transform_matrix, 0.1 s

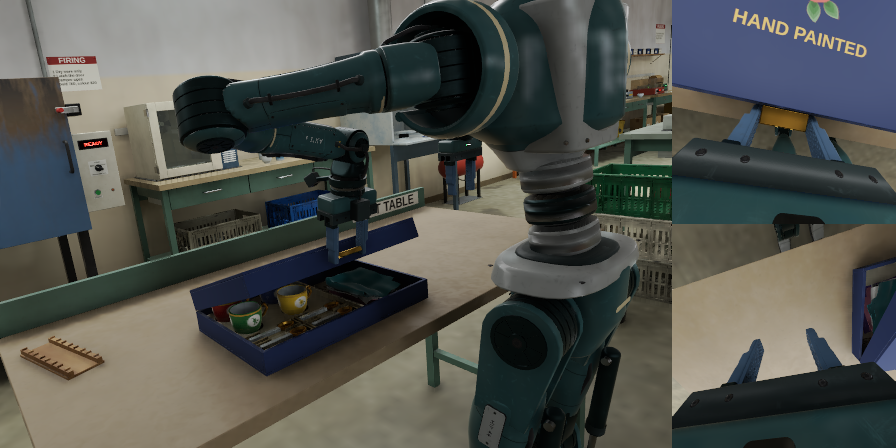R 324 -226 216, 1 0 -100, 9 100 0, 60. L 311 187 167, 14 -1 -99, -5 -100 0, 60. Base. Camera -359 799 449, 73 -64 -24, -68 -73 -10
right matrix: -0.996 0.085 0.011 0.324 0.085 0.996 -0.005 -0.226 -0.011 -0.004 -1.000 0.216; gripper: 0.060
left matrix: 0.989 -0.048 0.139 0.311 -0.048 -0.999 -0.007 0.187 0.139 0.000 -0.990 0.167; gripper: 0.060
base: 0.000 0.000 0.000

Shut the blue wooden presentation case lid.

right matrix: -0.996 0.085 0.010 0.325 0.085 0.996 -0.005 -0.226 -0.010 -0.004 -1.000 0.215
left matrix: 0.990 -0.047 0.134 0.305 -0.048 -0.999 0.002 0.188 0.134 -0.009 -0.991 0.148; gripper: 0.054
